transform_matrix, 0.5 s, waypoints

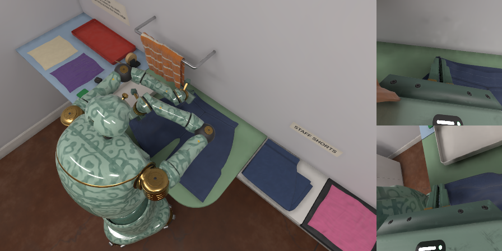R 305 125 169, -21 56 -80, 95 -6 -29, 4. L 693 27 59, 77 11 -63, -5 -97 -22, 5. Base. Camera 3 -494 1129, 40 32 -86, 62 -79 -1
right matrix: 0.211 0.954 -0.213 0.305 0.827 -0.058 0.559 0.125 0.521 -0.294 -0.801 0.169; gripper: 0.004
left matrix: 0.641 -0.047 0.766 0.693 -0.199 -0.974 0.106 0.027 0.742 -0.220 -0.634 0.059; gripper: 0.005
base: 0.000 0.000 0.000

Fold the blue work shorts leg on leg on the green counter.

right matrix: 0.279 0.909 -0.310 0.304 0.813 -0.052 0.580 0.079 0.511 -0.414 -0.753 0.206; gripper: 0.001
left matrix: 0.640 -0.046 0.767 0.692 -0.268 -0.949 0.167 0.017 0.720 -0.312 -0.619 0.072; gripper: 0.000
